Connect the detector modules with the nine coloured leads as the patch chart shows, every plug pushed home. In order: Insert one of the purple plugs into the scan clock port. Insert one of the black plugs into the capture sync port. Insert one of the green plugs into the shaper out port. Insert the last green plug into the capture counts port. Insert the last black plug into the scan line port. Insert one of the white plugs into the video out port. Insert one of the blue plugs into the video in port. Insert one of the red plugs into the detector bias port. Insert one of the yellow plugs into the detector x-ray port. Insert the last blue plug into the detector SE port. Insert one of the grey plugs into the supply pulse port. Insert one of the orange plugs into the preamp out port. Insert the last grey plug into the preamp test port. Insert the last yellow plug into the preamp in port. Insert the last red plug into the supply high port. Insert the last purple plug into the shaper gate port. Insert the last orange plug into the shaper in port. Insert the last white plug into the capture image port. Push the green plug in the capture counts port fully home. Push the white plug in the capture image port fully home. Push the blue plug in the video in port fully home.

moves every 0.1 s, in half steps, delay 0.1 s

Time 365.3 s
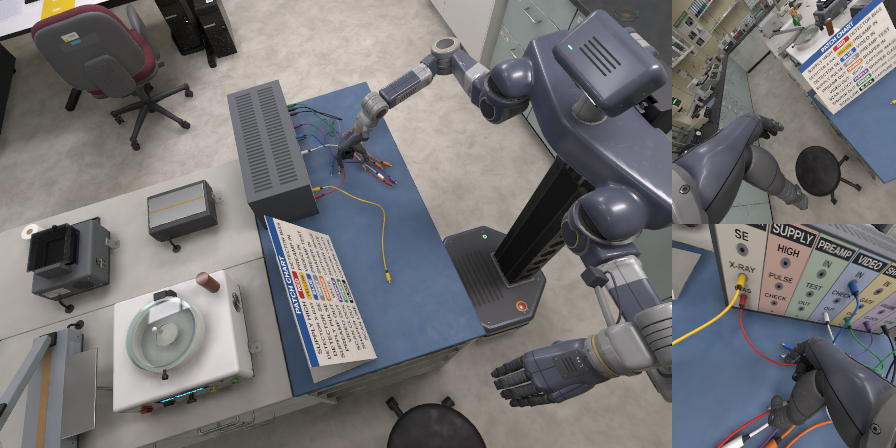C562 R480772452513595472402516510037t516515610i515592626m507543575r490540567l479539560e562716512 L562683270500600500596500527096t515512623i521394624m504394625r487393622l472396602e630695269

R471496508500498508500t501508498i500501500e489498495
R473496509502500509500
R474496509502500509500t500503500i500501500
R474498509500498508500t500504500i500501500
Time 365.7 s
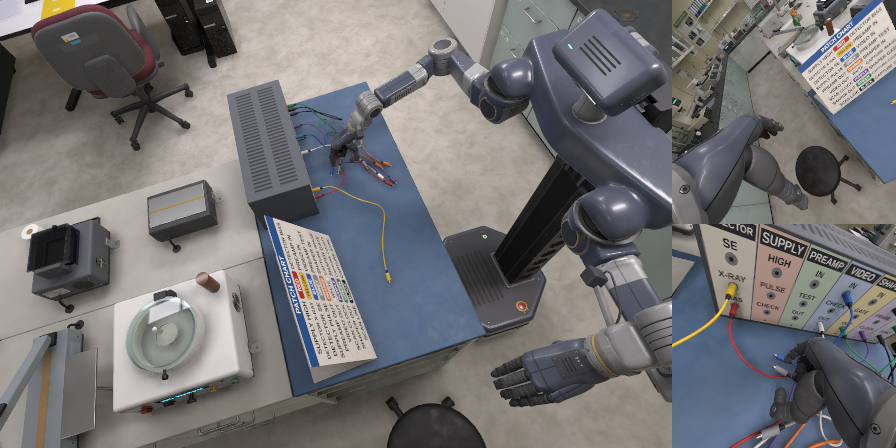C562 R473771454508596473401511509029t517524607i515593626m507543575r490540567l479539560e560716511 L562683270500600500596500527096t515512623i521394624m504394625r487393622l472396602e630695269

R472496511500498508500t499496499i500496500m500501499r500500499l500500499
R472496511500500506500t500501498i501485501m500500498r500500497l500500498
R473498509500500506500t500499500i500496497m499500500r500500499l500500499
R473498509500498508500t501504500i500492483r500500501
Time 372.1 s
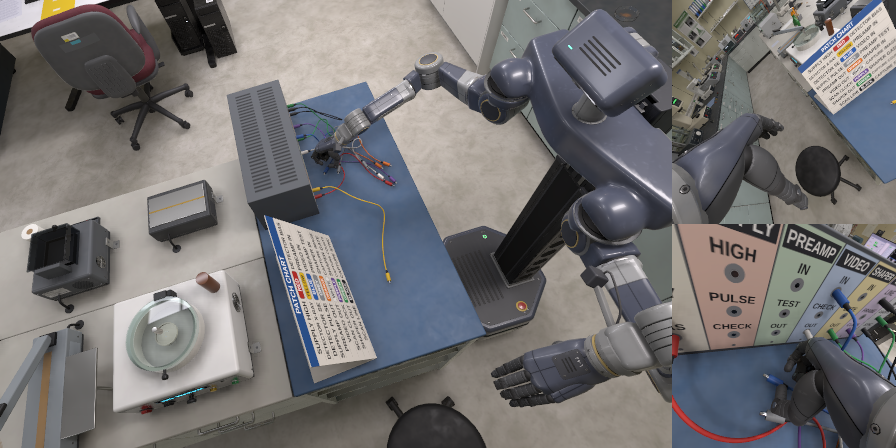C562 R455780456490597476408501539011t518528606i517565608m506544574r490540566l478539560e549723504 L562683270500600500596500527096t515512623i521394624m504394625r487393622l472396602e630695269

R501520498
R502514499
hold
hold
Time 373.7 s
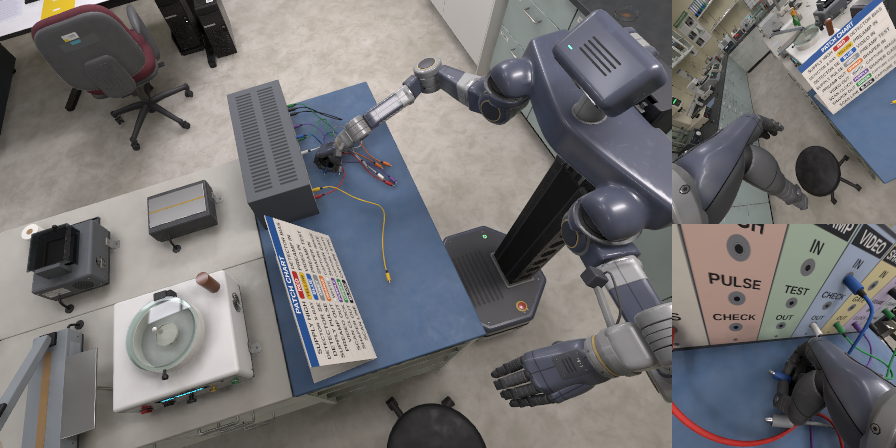C562 R454784455489596476408500540000t518535605i519556606m507544571r490540563l479539557e549725502 L562683270500600500596500527096t515512623i521394624m504394625r487393622l472396602e630695269

Rt502516492m500500497
Rm500500497r500500497l500500498
hold
R502500501t502516491m500500497r500501497l500500498
R502492501
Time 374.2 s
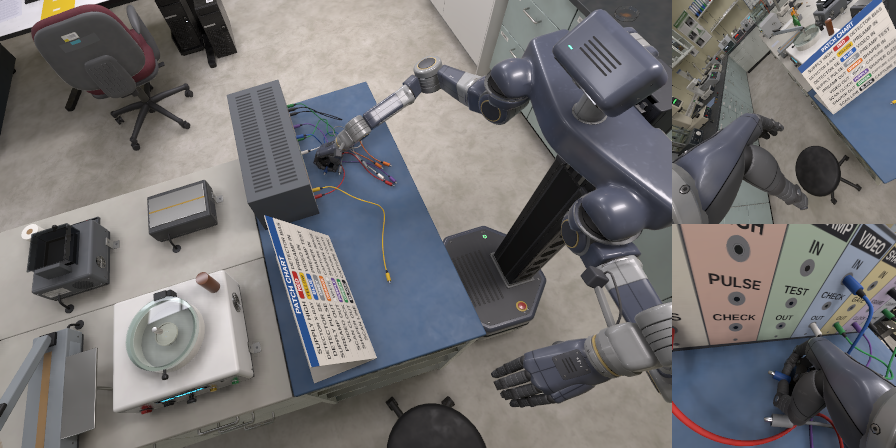C562 R454784455489596476408500540000t518535605i519556607m507544567r490540560l479540554e549725503 L562683270500600500596500527096t515512623i521394624m504394625r487393622l472396602e630695269

R502478501m500500497r500501498l500501498
R503456497500502500500t502512493i502488493m500500497r500501498
R507438491501508498500t501508496i501492496e489468503
R515428477499520496500t501506497i501493497m500501498r499501499l500501499e476462495
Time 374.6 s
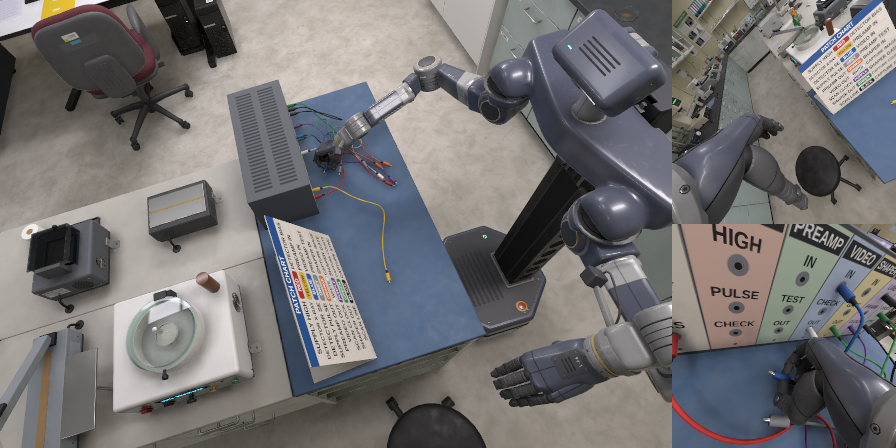C562 R455779455489597476408500540000t518535606i519556607m507544564r490541557l478541552e549723503 L562683270500600500596500527096t515512623i521394624m504394625r487393622l472396602e630695269

R523426463496532493500r499501499e465464484
R530432446493546490500t501509496i502491495m500501500r499502499e451470467
R534440437491558489500t501511494i502489493e439474452
R538450432491564489500t501513493i502488492e433478437
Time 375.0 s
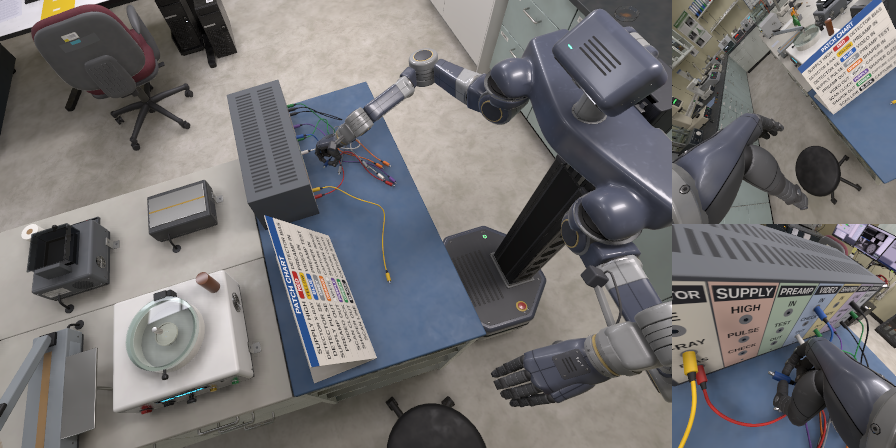C562 R459764447489596476421506560001t518535606i519556608m507545562r490542556l478542551e542715500 L562682270500600500596500527096t515512623i521394624m504394625r487393622l472396602e630695269

R539458430488564490500t502514492i502486491e437488430
R537464434488558492500t503516491i503485490e445492430
R533468441490548493500t503517490i502484489e454492435
R525476457493534496500t503518490i503483489e468490451
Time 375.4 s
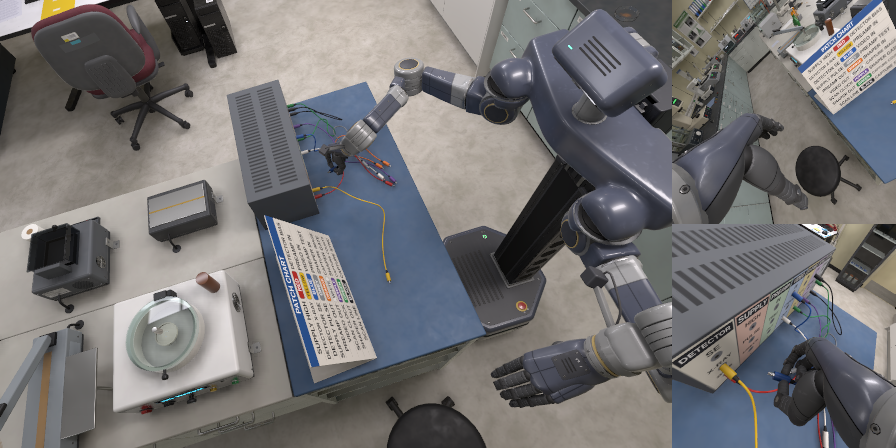C562 R466754432483595474456516588000t517535606i520556608m507545562r490543555l478542551e529712487 L562683270500600500596500527096t515512623i521394624m504394625r487393622l472396602e630695269

R518486474497520497500e482488470
R510492488t502516492i503485491e491488487
Rt502512494i502488493
R502500501498500499500t502508497i502492496m500500499
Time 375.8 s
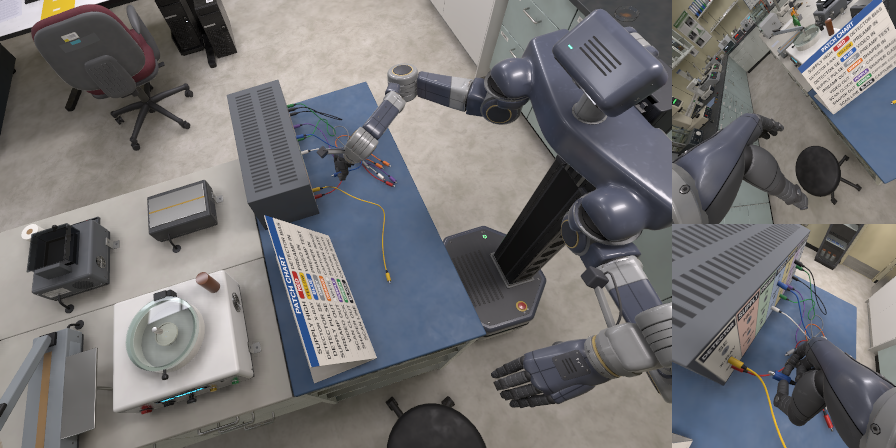C562 R470751425480595474473520594000t518535606i519556608m507545562r490543555l478542551e525710480 L562683270500600500596500527096t515512623i521394624m504394625r487393622l472396602e630695269

Rt502508496
Ri499491495
Rm500500501
hold
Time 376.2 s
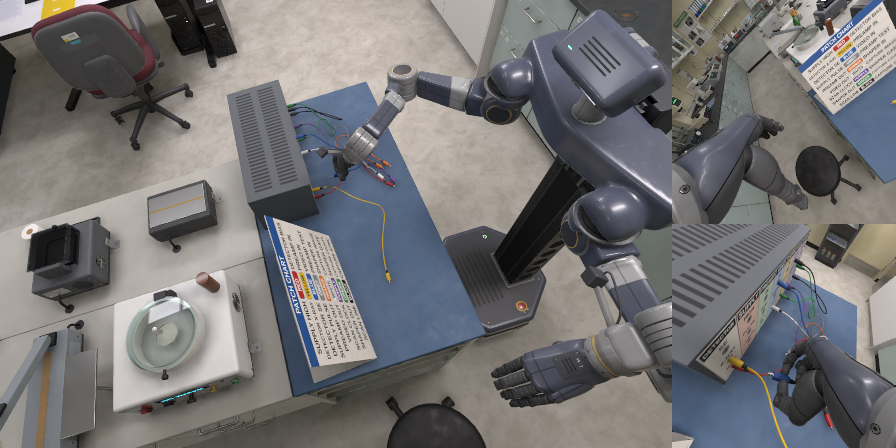C562 R470751425481594473473521594001t518535606i520556608m507545562r490543555l478542551e525710480 L562683270500600500596500527096t515512623i521394624m504394625r487393622l472396602e630695269

hold
hold
hold
R486500498501500498500e493484490
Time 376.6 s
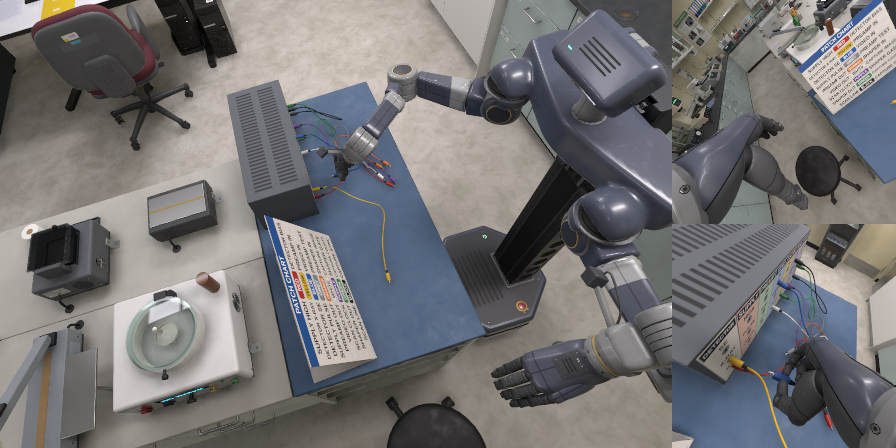C562 R470751425481594473473521594001t518535606i519556608m507545563r490543555l478542551e524710480 L562683270500600500596500527096t515512623i521394624m504394625r487393622l472396602e630695269

R469500493501502496500e486472477
R455500489501502496500e481472465
R449500488501502496500
R457500490501502496500t502510496
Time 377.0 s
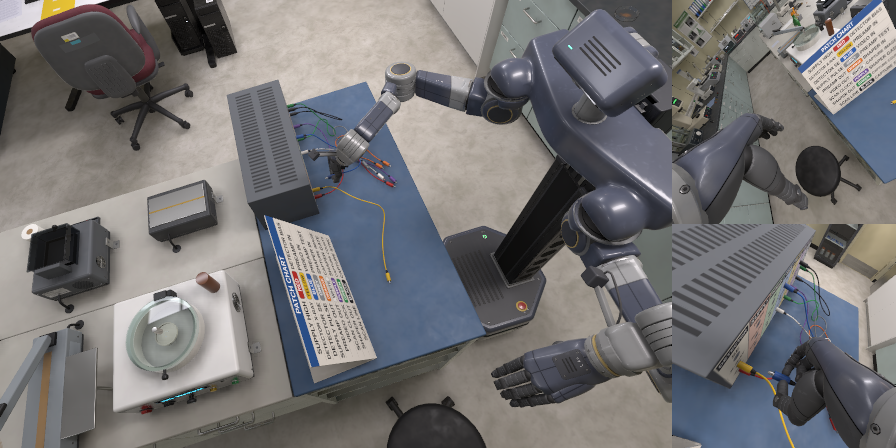C562 R464751424483595474474521594001t518535606i519556608m507545563r490543555l478542551e522705476 L562683270500600500596500527096t515512623i521394624m504394625r487393622l472396602e630695269

R471498494501502498500t502512494i503489493
R488498499t501511495i502490494
Rt501509496i502492495
hold
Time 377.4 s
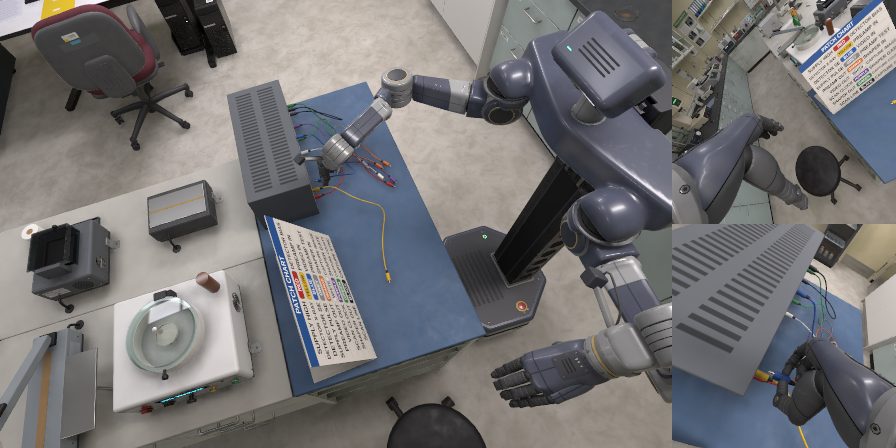C562 R457751422485596475476521595001t518535606i519556608m507545563r490543555l478542551e519704470 L562683270500600500596500527096t515512623i521394624m504394625r487393622l472396602e630695269

R501500502
Ri501491495
hold
hold
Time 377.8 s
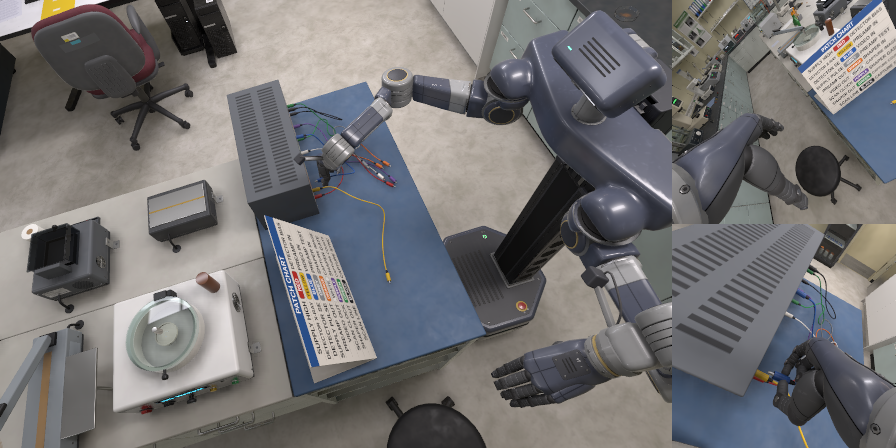C562 R457751422484596475476521595001t518535606i519556608m507545563r490543555l478542551e519704470 L562683270500600500596500527096t515512623i521394624m504394625r487393622l472396602e630695269

hold
R494498500
R486498498
R484498498
